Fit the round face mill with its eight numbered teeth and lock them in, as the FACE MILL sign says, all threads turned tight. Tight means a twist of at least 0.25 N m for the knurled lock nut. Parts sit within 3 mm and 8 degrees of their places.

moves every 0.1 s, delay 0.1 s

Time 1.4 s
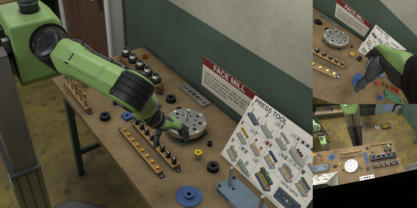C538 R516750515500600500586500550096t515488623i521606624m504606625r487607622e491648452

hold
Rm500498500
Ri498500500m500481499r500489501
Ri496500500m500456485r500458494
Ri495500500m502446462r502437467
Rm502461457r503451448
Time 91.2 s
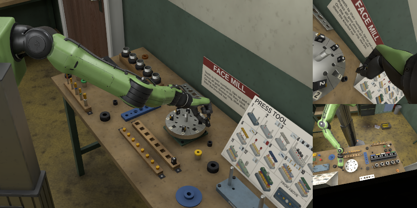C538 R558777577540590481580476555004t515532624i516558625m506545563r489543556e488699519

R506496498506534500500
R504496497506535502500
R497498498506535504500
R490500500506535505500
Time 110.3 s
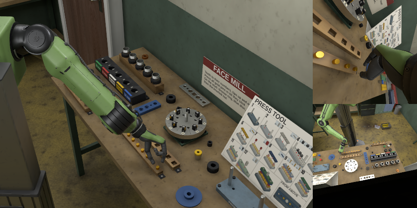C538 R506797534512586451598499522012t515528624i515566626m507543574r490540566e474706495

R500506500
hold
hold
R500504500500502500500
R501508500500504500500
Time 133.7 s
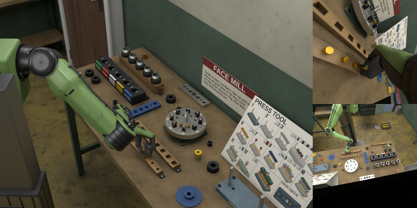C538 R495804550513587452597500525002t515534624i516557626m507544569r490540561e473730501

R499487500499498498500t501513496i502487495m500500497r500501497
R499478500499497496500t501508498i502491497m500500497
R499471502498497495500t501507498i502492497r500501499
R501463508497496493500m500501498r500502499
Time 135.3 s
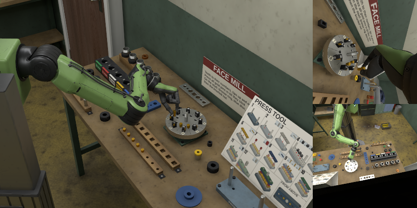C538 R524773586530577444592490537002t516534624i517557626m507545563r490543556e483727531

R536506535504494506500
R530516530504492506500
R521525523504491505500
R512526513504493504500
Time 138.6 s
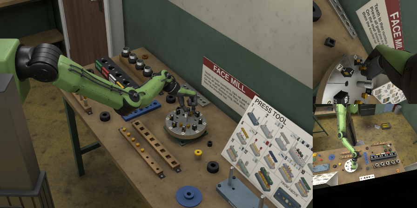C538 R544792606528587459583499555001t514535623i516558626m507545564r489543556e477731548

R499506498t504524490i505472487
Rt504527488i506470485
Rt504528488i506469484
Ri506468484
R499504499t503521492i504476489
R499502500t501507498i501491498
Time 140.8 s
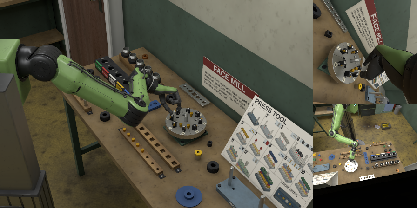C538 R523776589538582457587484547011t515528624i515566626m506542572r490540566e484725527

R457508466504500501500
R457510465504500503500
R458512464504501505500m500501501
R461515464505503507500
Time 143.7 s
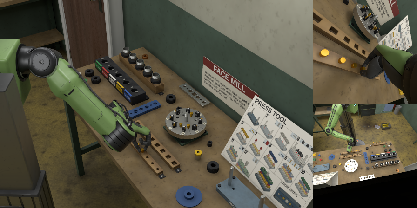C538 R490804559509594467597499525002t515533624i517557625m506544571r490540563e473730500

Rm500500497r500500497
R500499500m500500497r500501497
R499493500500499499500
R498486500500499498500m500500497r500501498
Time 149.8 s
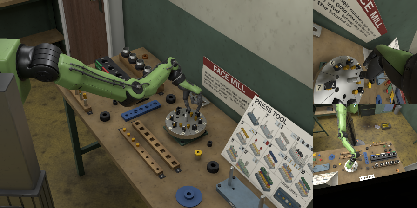C538 R545779597507592462599490495012t515528624i515566626m507544570r490540565e480726552

R460498485504490489500m500500502
R457501483505488491500m499500502
R456503482506487494500m499500502
R455504482507486497500
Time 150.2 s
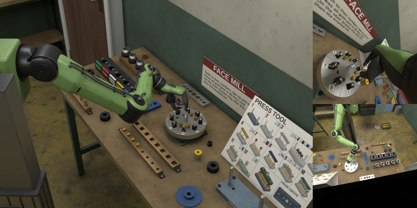C538 R532776592526591468597475505012t515528625i515566626m507543572r490540566e483726531

R453506481507487501500
R451508478507488504500
R450511476507490507500
R451512475506492510500
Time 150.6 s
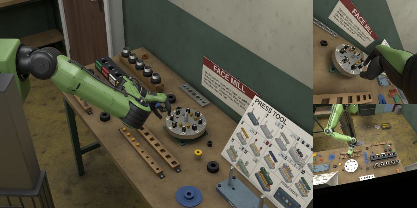C538 R511778583533593485593470522012t515528625i515566626m506543574r490540566e487718515

R453514473506494512500
R457517472506497514500
R467525475505499515500
R478532480504500515500
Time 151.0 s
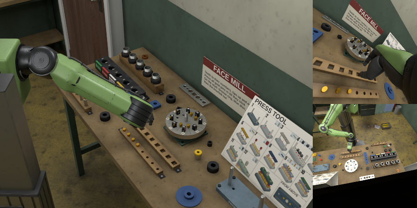C538 R491783572520598496594482528012t515528625i515566626m506543574r490540566e489710506

R488532487503501512500
R495527494502501508500
R498520499500500505500
R499514500500500503500
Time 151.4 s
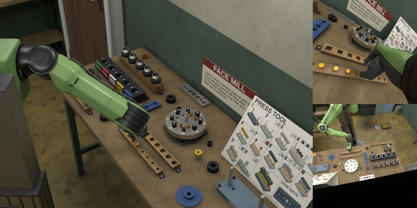C538 R485795567503600501596497527012t515528625i515566626m506543574r490540566e485712500

R499507500
hold
hold
R500504500499502500500
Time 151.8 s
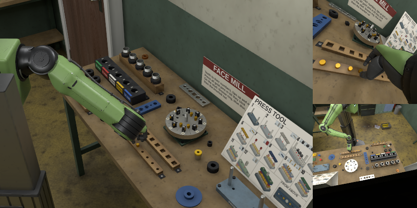C538 R484799567501600501596499527012t515528625i515566626m506543574r490540566e483715498

R500508500499504500500
R499509500499505501500
R500509500500504501500t500505500i500495500
R500508500500503501500t500506500i500494500
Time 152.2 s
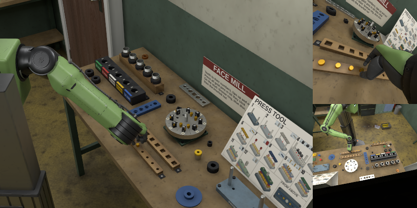C538 R484802566500600500597500523012t515528625i515566626m506543574r490540566e479720497

R500506500500502501500i500494500
Rt500505500i501494500
R500500500500501500500t500503500i501494500
R500500500t501504498i501495498
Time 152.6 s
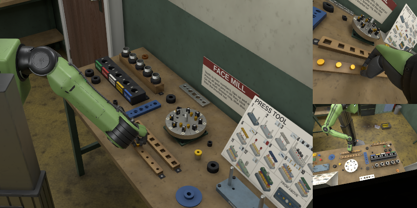C538 R484804567499600500598501520003t515533625i515560626m506543574r490540566e477723497

Rt501510497i501490496m500500498r500500498
Rt502516494i502485494m501500497r500500497
Rr500500497
Rt502516494i503485494m500500497r500500497
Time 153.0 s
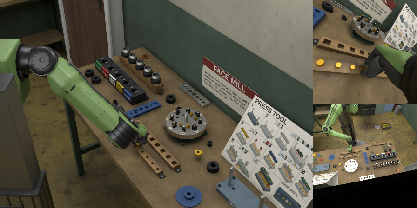C538 R484804567499600500598501519002t515534624i516558625m506544573r490540565e477723497

Ri503484494m500500497r500500497
Rt501515495m500500497r500500497
R500499500m500500497r500500497
R499494500500499499500
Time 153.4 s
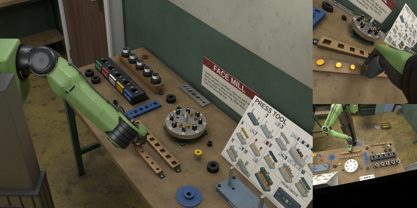C538 R484804567499600500598501519001t515535624i516558626m506544569r490540561e477723497

R499487500500499498500m500500497r500501497
R499478500500499496500
R500471501500500494500m500500497
R505465507499502491500t502516495m500501498r500501499
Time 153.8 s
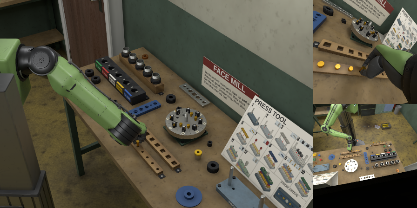C538 R484799567502600500598498520001t515535624i516558625m507544565r490541557e480719498

R513463514498506488500
R525471521499511487500
R537480524500517488500
R544487523501522489500
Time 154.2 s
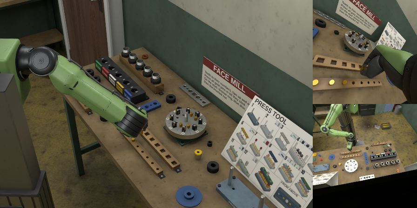C538 R490785572517598498598483512002t515535624i516558626m507545563r490542556e484718505

R547489522501525491500
R549490521501528493500
R549490519501531495500
R545493515500532498500
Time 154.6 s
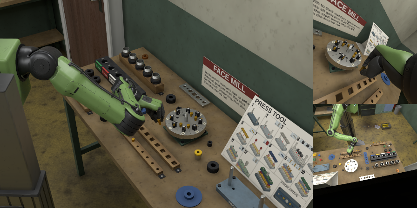C538 R510780581528596490593471477002t515535624i516558626m507545563r490542556e481728519

R541496512500530501500
R539497511501529503500
R538495509503527504500
R535495507505525505500
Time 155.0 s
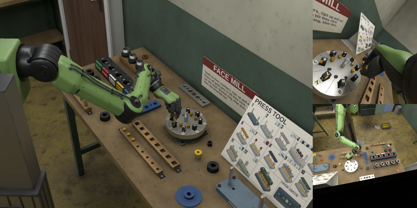C538 R527778587519596479574472439002t515535624i516558626m507545563r490542556e478732541

R532497505506522506500
R528499502508519507500
R525501500509516506500
R521505499510512505500
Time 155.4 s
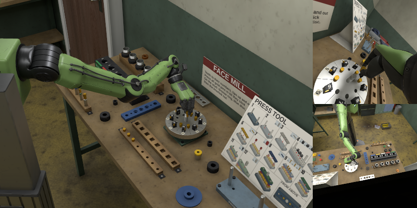C538 R540777589503599483552484416002t515535624i516558626m507545563r490542556e479723561

R516509498510508503500
R511514498508503501500
R507517499505498498500
R504515501503497498500
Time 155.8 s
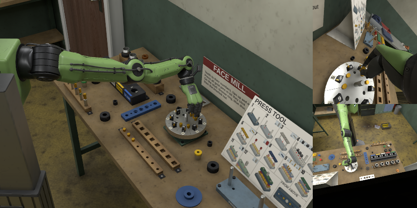C538 R546780589496600496541498409002t515535624i516558626m507545563r490542556e480712571

R501511500502498498500
R500506500
Rt503516495m500500499r500501500
hold
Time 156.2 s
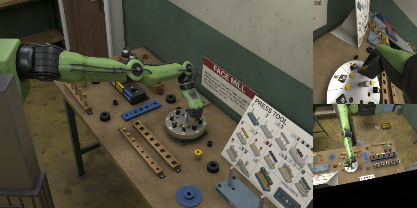C538 R548786589499600500544500410002t515535624i516558626m507545563r490542556e479713571

hold
hold
hold
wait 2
R498503500498498498500
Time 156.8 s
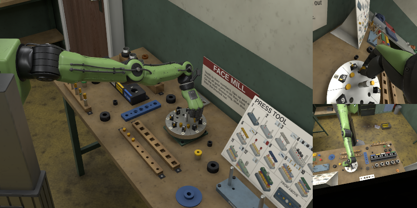C538 R548786589499600500544500410002t516535624i516558626m507545562r490543556e479713571

R497507499497497496500
R497508499
R499506499500499499500
R500504500500498500500
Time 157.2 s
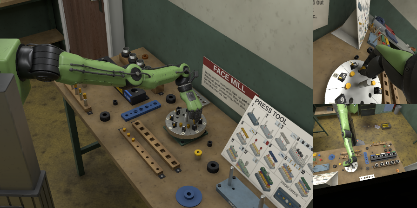C538 R547789589502600497546496411002t516535624i516558626m507545562r490543556e478717569

R500504500500498500500
R500503500
R500503500
R500501500500499500500
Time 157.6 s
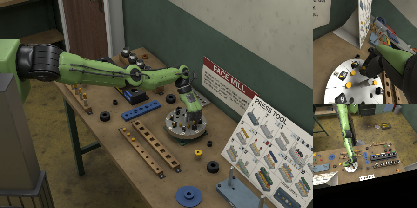C538 R547790589502600497548497412002t516535624i516558626m507545562r490543556e478718569

hold
hold
hold
hold
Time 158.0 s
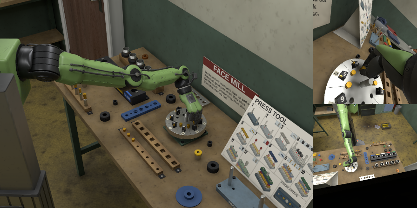C538 R547791589502600497549497413002t516535624i516558626m507545562r490543556e478718569

R499503500t503523491i504477490m500500501
R499506500501498499500t503529487i505471486
R499507500t503530486i506471485
R499507500500498500500i506470485
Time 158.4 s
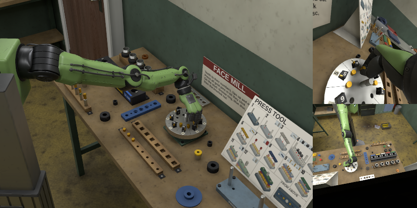C538 R547791589503600498550497413001t516535624i516558625m507545563r490543556e478718569

R499507501t503529487
R500505501
hold
hold
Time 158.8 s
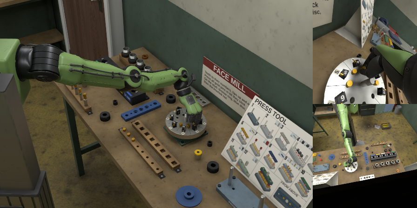C538 R547793589503600498551497414001t516536624i516558625m507545563r490543556e478719568

R499502500500500500500t502522491i504477490
R499500500t500508498i501492498
R499500500500501500500t500499500i499501500
Rt500498500i499502500
